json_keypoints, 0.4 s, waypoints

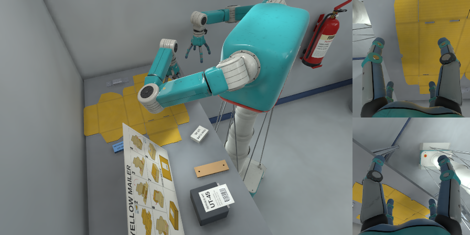R 391 -145 158, -1 2 -100, -70 71 2, 126, tips 0 -73 123, 72 0 123, 0 72 123, -72 0 123. L 390 152 155, -1 0 -100, 0 100 0, 126, tips 0 73 123, 73 0 123, 0 -73 123, -73 0 123. Base. Camera -128 877 891, 38 -54 -75, -85 -52 -6
{"right": {"points": [392.2, -146.8, 277.5, 442.8, -196.8, 156.3, 340.1, -92.8, 158.7], "thumb": [0.0, -72.6, 123.2], "index": [72.5, 0.0, 123.2], "middle": [0.0, 72.4, 123.2], "ring": [-72.5, 0.0, 123.2]}, "left": {"points": [390.7, 152.0, 274.6, 390.3, 224.7, 154.4, 389.9, 78.6, 154.9], "thumb": [0.0, 72.7, 123.1], "index": [72.8, 0.0, 123.1], "middle": [0.0, -72.8, 123.1], "ring": [-72.8, 0.0, 123.1]}, "base": [0.0, 0.0, 0.000]}

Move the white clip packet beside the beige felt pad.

{"right": {"points": [388.6, -146.9, 278.8, 439.5, -196.9, 157.8, 336.9, -92.9, 159.8], "thumb": [0.0, -72.5, 123.2], "index": [72.3, 0.0, 123.3], "middle": [0.0, 72.3, 123.3], "ring": [-72.3, 0.0, 123.3]}, "left": {"points": [387.1, 151.9, 275.9, 387.1, 224.6, 155.7, 386.6, 78.5, 156.2]}, "base": [11.1, -2.6, 0.049]}
